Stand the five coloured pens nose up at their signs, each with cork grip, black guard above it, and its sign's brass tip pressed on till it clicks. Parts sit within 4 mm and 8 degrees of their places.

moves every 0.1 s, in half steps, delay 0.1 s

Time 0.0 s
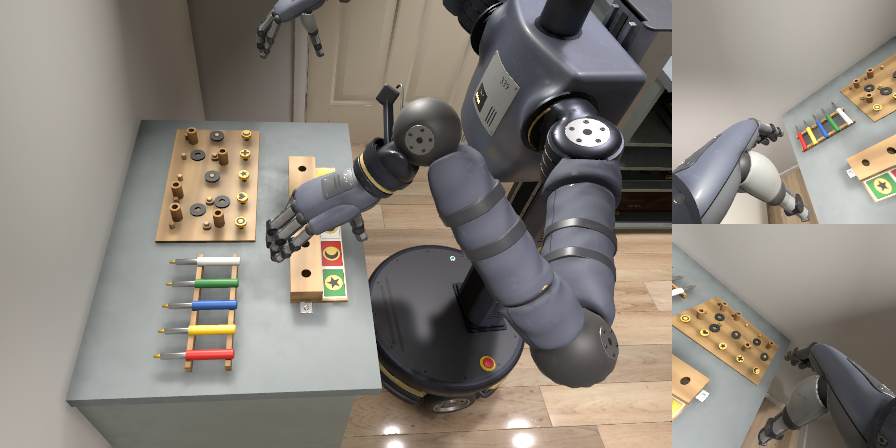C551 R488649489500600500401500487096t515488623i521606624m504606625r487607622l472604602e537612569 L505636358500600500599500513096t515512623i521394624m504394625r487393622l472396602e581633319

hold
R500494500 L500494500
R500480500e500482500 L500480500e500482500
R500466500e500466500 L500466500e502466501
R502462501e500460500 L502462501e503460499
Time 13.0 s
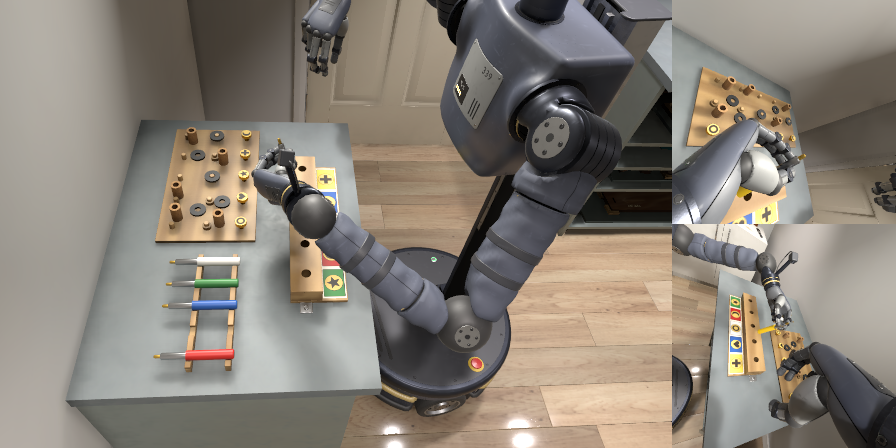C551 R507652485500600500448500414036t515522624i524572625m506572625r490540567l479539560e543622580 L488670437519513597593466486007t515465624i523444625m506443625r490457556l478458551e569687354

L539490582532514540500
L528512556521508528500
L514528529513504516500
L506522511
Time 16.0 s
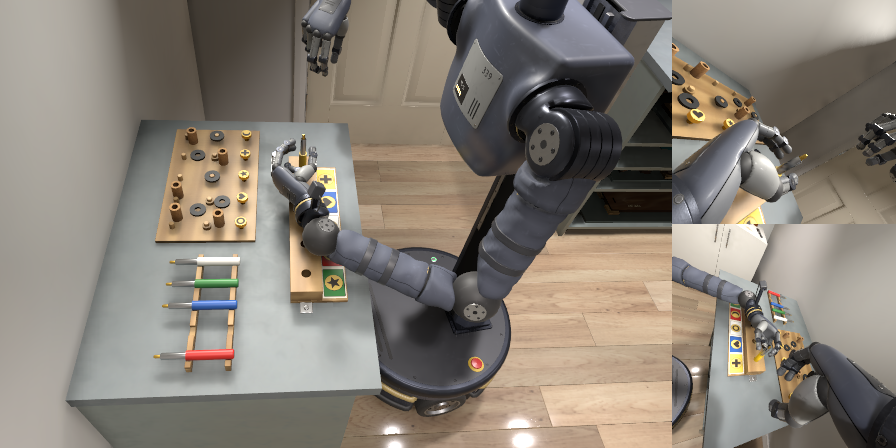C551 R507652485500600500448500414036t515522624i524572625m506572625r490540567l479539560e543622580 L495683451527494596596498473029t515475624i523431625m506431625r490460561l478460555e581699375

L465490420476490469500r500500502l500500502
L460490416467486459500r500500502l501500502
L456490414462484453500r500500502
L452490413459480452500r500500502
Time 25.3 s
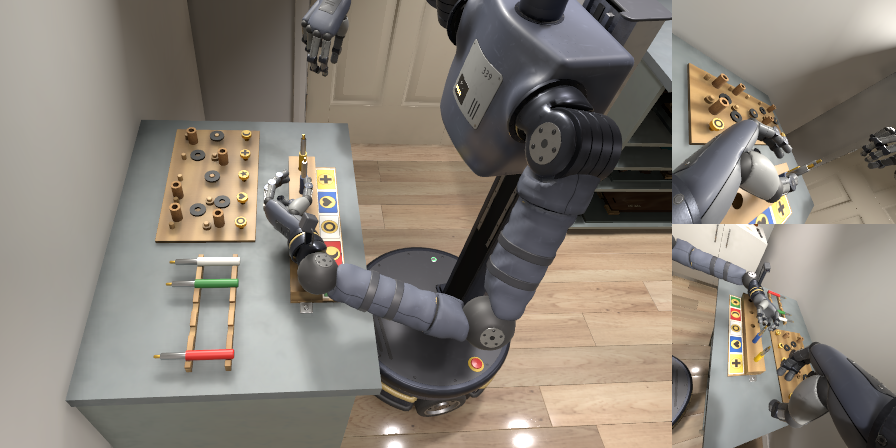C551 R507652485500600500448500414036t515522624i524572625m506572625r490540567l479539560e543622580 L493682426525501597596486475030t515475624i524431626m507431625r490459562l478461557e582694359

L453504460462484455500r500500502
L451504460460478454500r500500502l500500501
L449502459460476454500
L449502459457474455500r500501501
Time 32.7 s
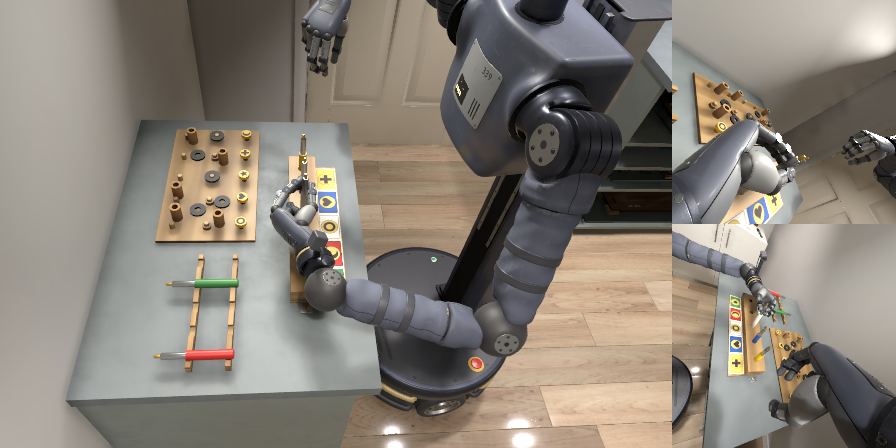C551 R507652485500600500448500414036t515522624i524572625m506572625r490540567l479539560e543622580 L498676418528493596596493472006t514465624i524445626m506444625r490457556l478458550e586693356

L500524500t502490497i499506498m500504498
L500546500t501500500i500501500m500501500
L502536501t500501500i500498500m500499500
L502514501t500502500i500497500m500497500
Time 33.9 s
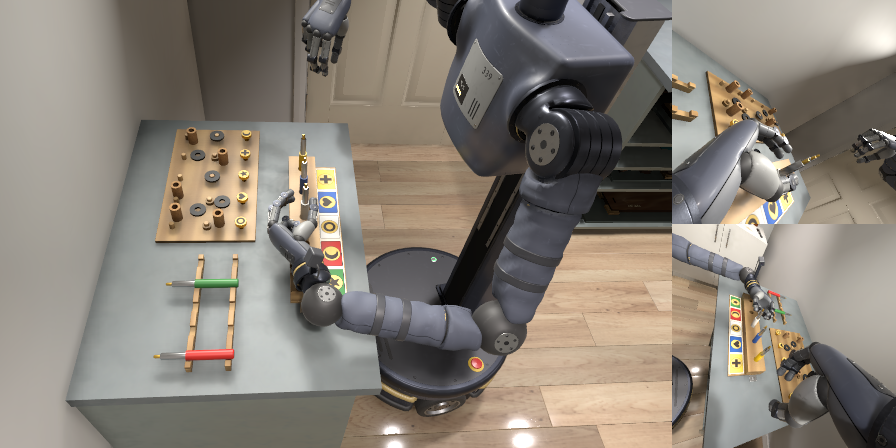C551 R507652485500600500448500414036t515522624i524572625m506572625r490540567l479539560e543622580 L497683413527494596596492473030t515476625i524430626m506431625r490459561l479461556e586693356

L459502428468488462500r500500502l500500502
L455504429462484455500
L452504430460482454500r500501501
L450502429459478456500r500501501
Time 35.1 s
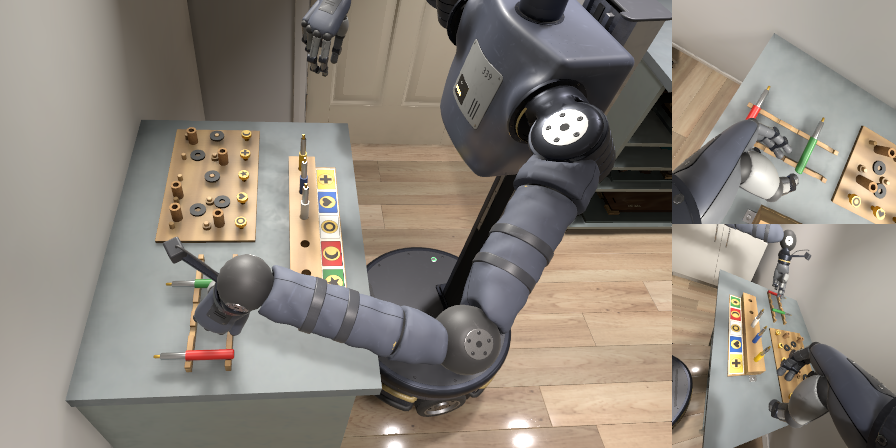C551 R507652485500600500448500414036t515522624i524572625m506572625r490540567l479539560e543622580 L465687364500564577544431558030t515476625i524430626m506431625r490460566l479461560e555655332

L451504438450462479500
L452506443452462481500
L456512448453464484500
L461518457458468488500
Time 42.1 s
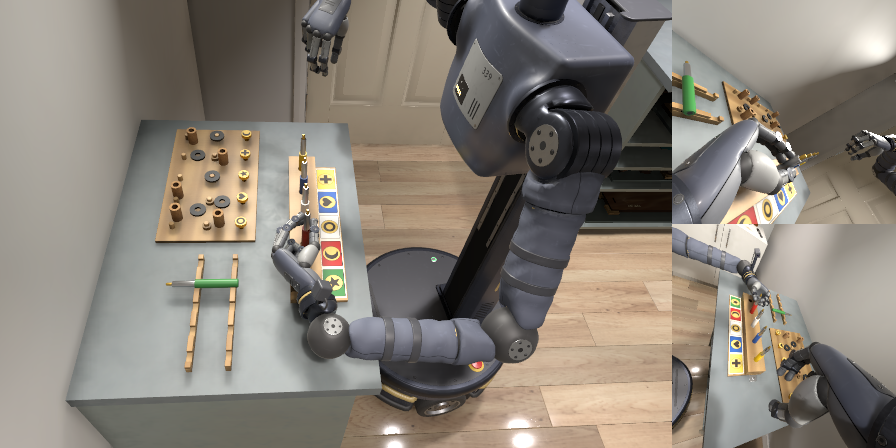C551 R507652485500600500448500414036t515522624i524572625m506572625r490540567l479539560e543622580 L500683400527492596596494472010t515466625i524442626m507441625r490457556l478458551e590692352

Lt500507500i500491500m500492500r500501502l500501501
Lt500508500i499490500m500492500r500500504l501502505
L499500497r500501504l500501503
L492498477498500499500m499497500r500503505l501502505
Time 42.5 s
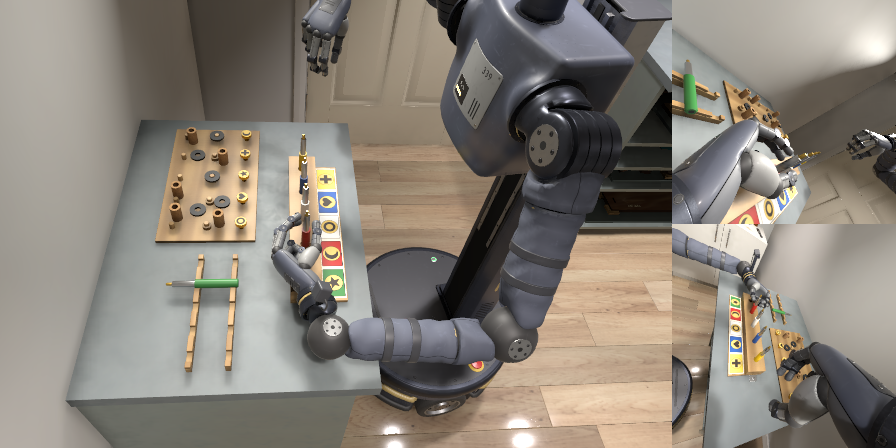C551 R507652485500600500448500414036t515522624i524572625m506572625r490540567l479539560e543622580 L500683401527492596596494472024t515472625i524434626m507434625r490457558l478459553e590692353

L485494456497498497500r500503504l500501504
L475496454489496485500r500501504l501501504e483472461
L466500465479492472500i500501500r500500502e481462450
L456502474470488462500r500500502
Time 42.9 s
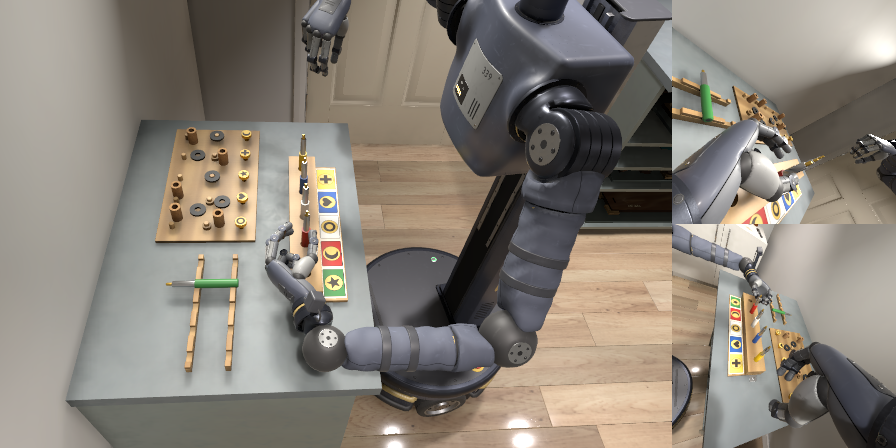C551 R507652485500600500448500414036t515522624i524572625m506572625r490540567l479539560e543622580 L497683393525494597596488474030t515475625i523430626m506431625r490460564l478461558e587688348

L450502479464486456500l500500501
L447502482458482454500
L446502483457478455500
L446502483457476455500
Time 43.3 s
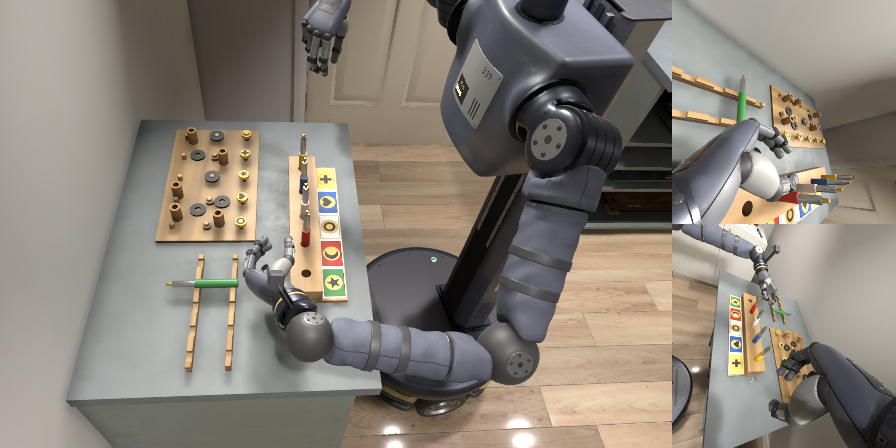C551 R507652485500600500448500414036t515522624i524572625m506572625r490540567l479539560e543622580 L486684388516514598588453492030t515475625i523431626m506431625r490460566l479461560e580677336

L446502483457474457500
L446502483455470461500
L446502485454468463500
L446502485454466465500
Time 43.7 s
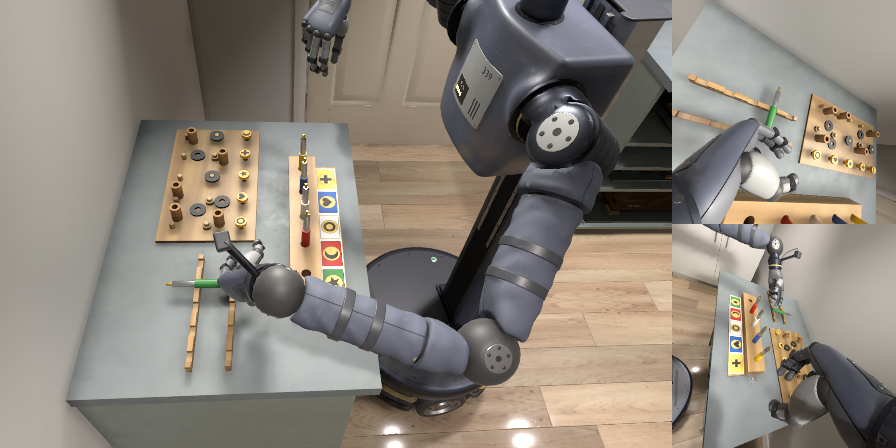C551 R507652485500600500448500414036t515522624i524572625m506572625r490540567l479539560e543622580 L473686384506542590567431527030t515475625i523431626m506431625r490460566l479461560e566665332

L446502485454464469500
L447504488453462473500
L446504490452462475500
L448504490451462477500
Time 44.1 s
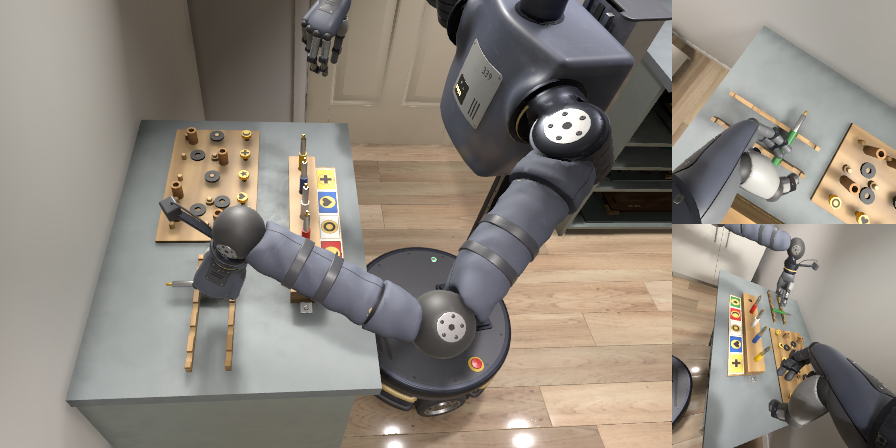C551 R507652485500600500448500414036t515522624i524572625m506572625r490540567l479539560e543622580 L461688380498571571537435566030t515475625i523431626m506431625r490460566l479461560e547655339

L450506491450462479500
L453510494453464484500
L458518499458468488500
L471532504471478493500
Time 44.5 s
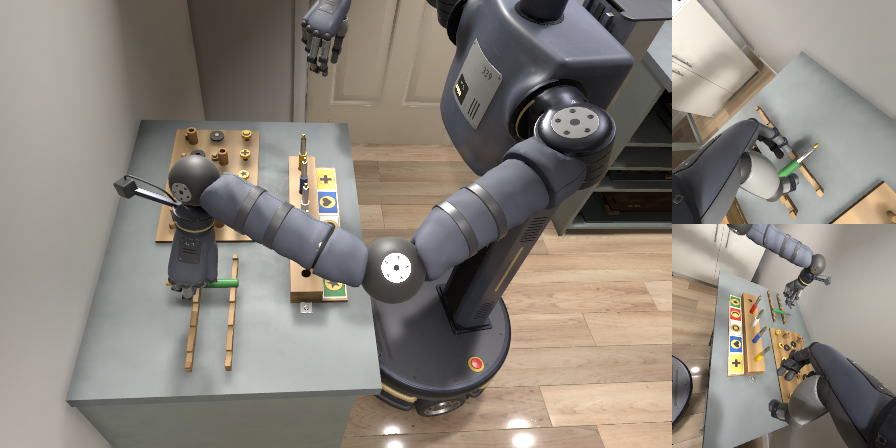C551 R507652485500600500448500414036t515522624i524572625m506572625r490540567l479539560e543622580 L449690376494592539505461592030t515475625i523431626m506431625r490460566l479461560e530646355

L484540509484488496500
L493528506493494497500
L499510502
L502502501
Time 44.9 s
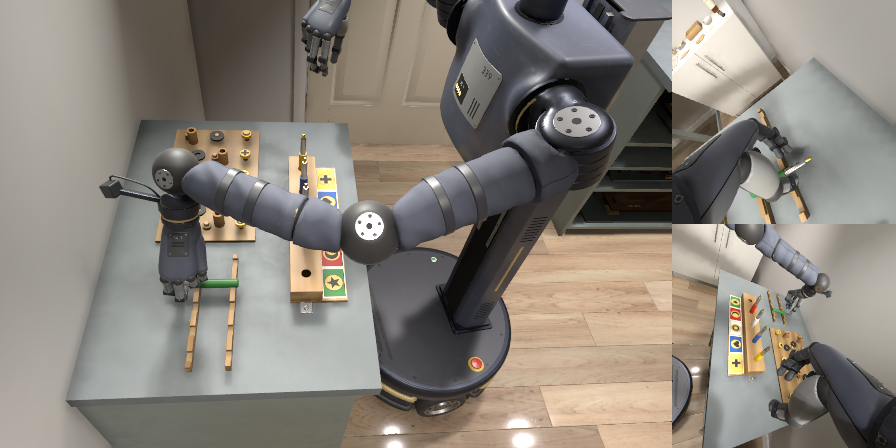C551 R507652485500600500448500414036t515522624i524572625m506572625r490540567l479539560e543622580 L445696377495597524493476597030t515475625i523431626m506431625r490460566l479461560e523644367

hold
L500504500t500495500i500506500m500504500
L500522504i500507500m500505500
L501538509502502501500t500495500i500507500m500505500
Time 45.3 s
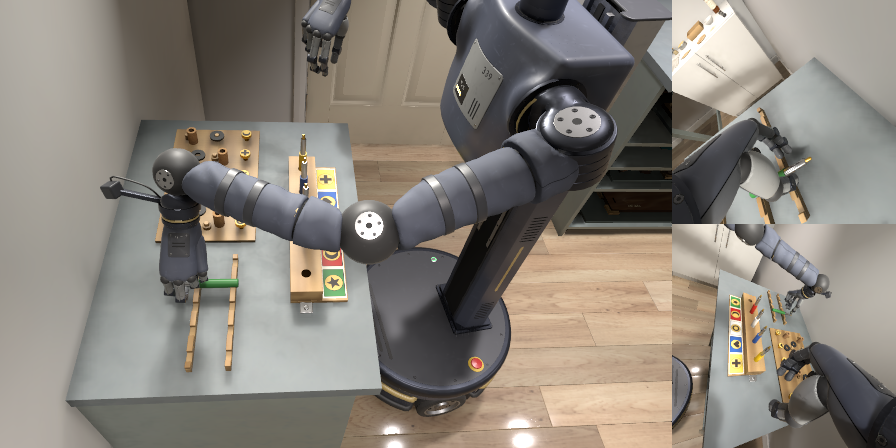C551 R507652485500600500448500414036t515522624i524572625m506572625r490540567l479539560e543622580 L445697377495597524493476597028t515474625i523432626m506431625r490460566l479461560e523645367

L502534507t500495500i500507500m500505500
L500520504t500496500i500507500m500505500
L501508503t500495500i500507499m500505500
Lt500495500i500508499m500505500
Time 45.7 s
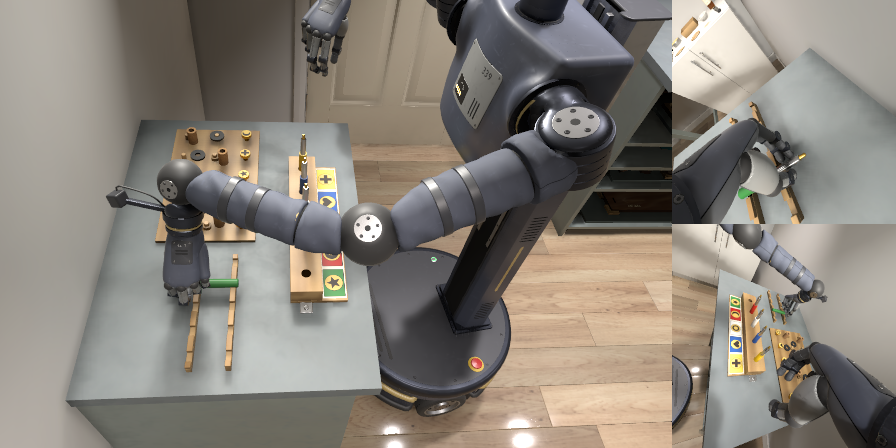C551 R507652485500600500448500414036t515522624i524572625m506572625r490540567l479539560e543622580 L445703378495597524494475597013t515468625i524442626m506438625r490460566l479461560e524648369

Lt499500500i500502499m500505500
Lm500505500
hold
Lt501488497i499507498m500503498l500500499
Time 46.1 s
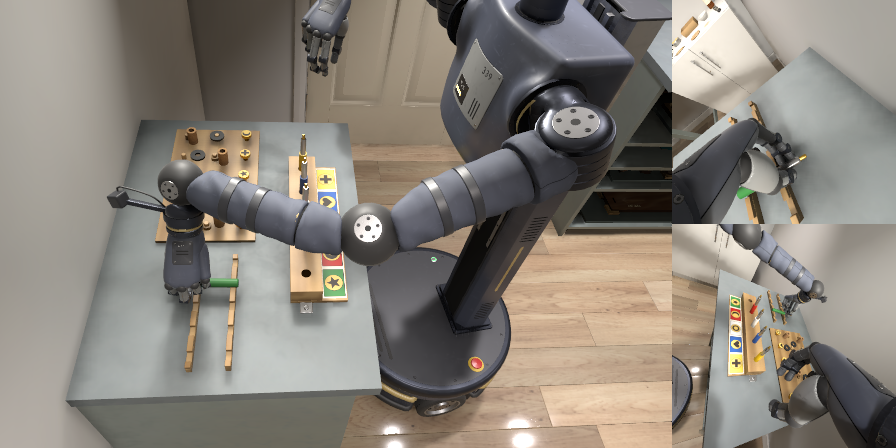C551 R507652485500600500448500414036t515522624i524572625m506572625r490540567l479539560e543622580 L445703378495597524493475597010t515468625i524444626m506444626r490460566l479461560e524648369

Lt502480494i498510497m500505496r500500497l501500497
Lt502476492i497512496m499508495
Li497512496r500500497l501499497
L500496500i497513495m499509496r500500497l501500498
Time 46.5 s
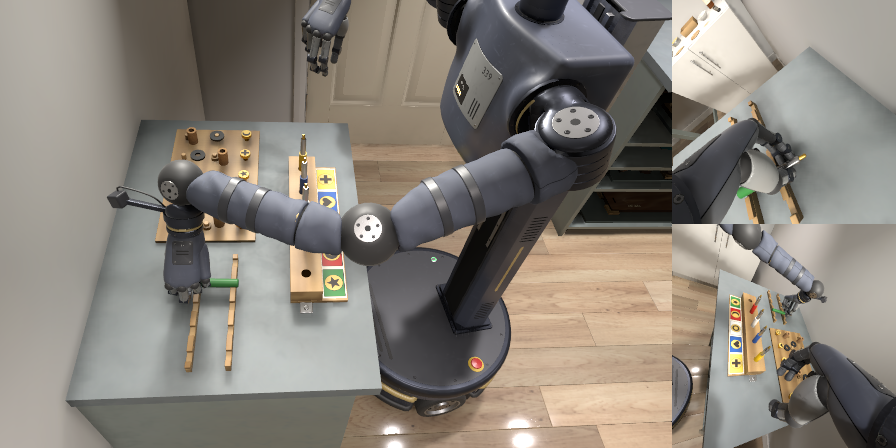C551 R507652485500600500448500414036t515522624i524572625m506572625r490540567l479539560e543622580 L445704378495597524493475597007t515466625i524445626m506444625r490460563l479461557e524648369

L503476499502500501500l500500498
L507454498506504502500r500500497l500500498
L518448498517514505500e521490441
L531456497529524507500t504478492m500510495r500499497l500499498
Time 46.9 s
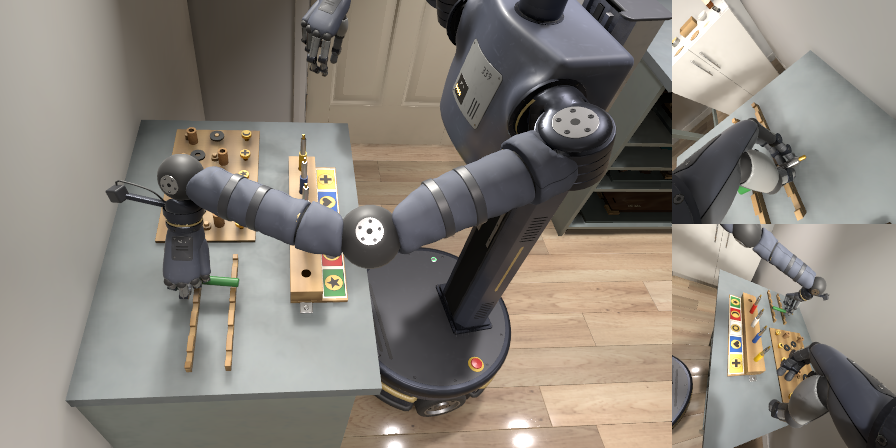C551 R507652485500600500448500414036t515522624i524572625m506572625r490540567l479539560e543622580 L446699378494596526495473596006t514466625i524446626m506444625r490460560l479460555e525647366

L545466494541532512500
L553474495548536514500
L556474498548538519500i497511496r499499499l500499498
L558474501550540521500
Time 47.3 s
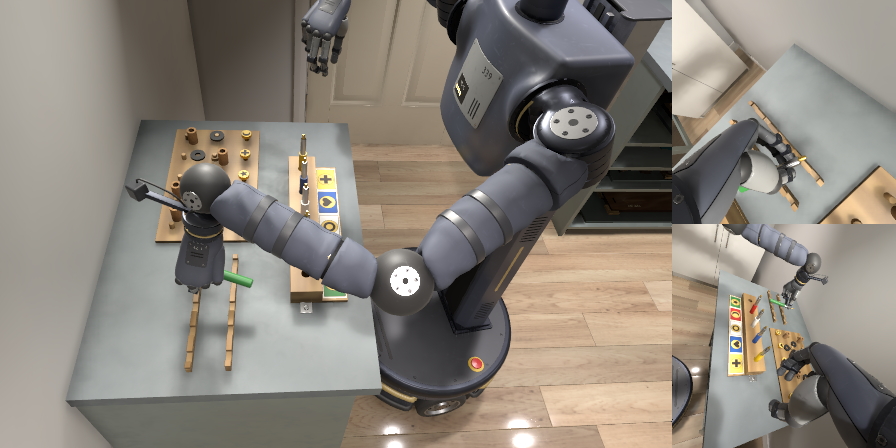C551 R507652485500600500448500414036t515522624i524572625m506572625r490540567l479539560e543622580 L455690379495585553519448584006t514466625i524446626m507444625r490459558l479459553e537651347

L558474499548538525500
L556476498547536527500r500499499
L558476501548536531500
L558476501547534533500
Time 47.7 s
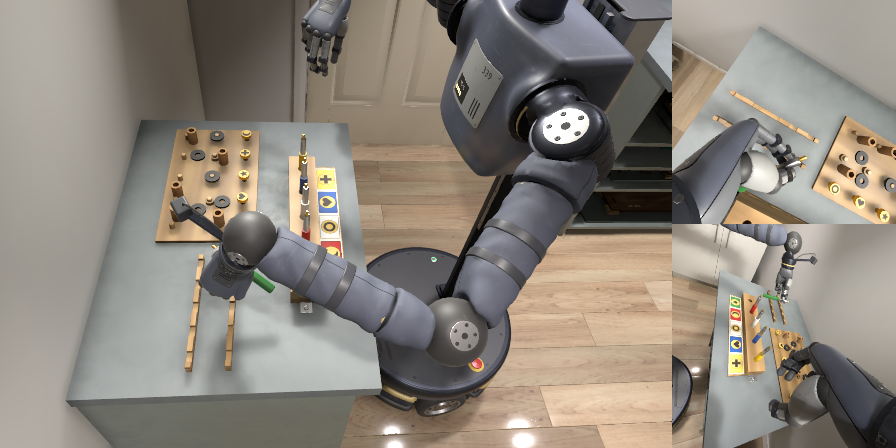C551 R507652485500600500448500414036t515522624i524572625m506572625r490540567l479539560e543622580 L468684380501560580550431551006t514466625i524446626m507444625r490459557l478459551e556658334

L558476501546532537500
L557474503545530539500
L556476505542526540500
L556476505542524542500t505478492r500499499
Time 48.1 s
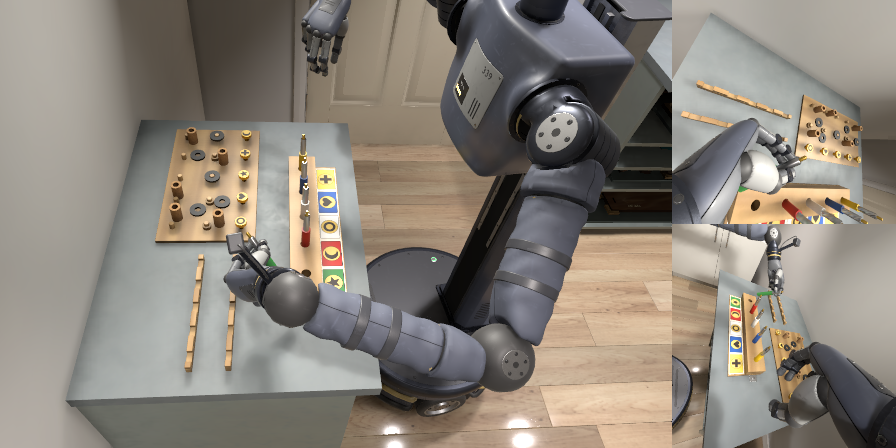C551 R507652485500600500448500414036t515522624i524572625m506572625r490540567l479539560e543622580 L481677381510531595577438512006t514466625i524446626m507444625r490458556l478459551e574666329

L558476505542522546500
L556476505541520548500
L552482505536516544500
L543492506532512538500
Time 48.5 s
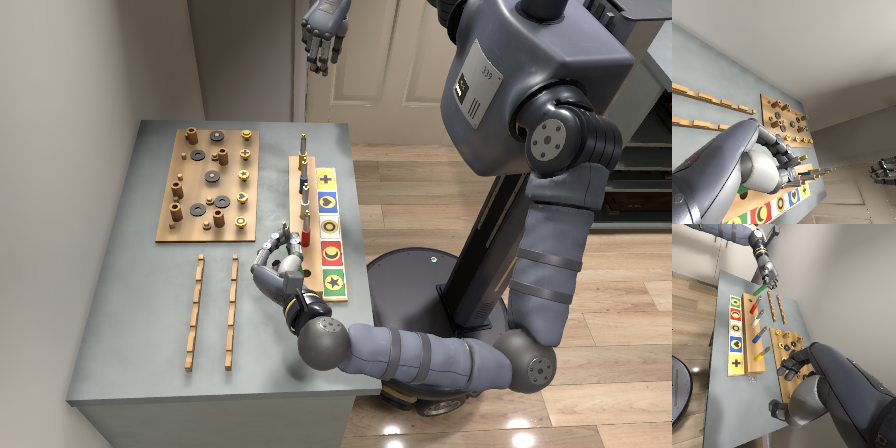C551 R507652485500600500448500414036t515522624i524572625m506572625r490540567l479539560e543622580 L494670382520506598594469483006t515466625i524446626m507444625r490457556l478459551e586676334

L528512505524508527500
L516528502514506514500
L506522500
hold
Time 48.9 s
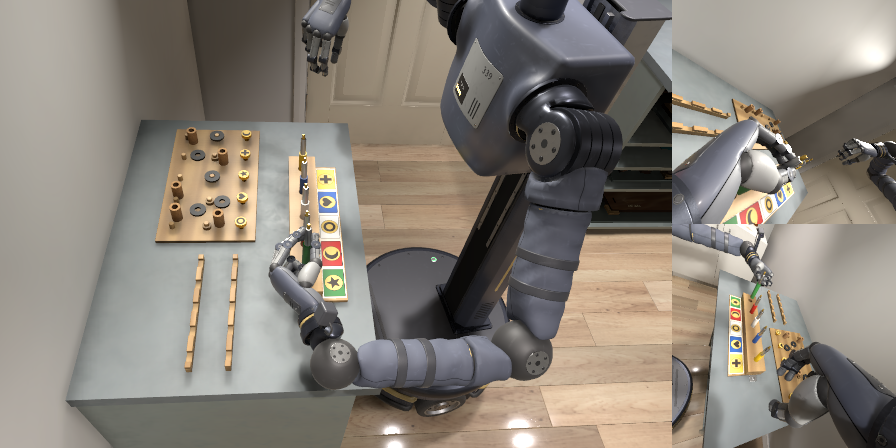C551 R507652485500600500448500414036t515522624i524572625m506572625r490540567l479539560e543622580 L501672383526493596596494473006t515466625i524446626m507444625r490457556l478459551e590684342

L501500503
L501500503
L500500500499500502500
hold
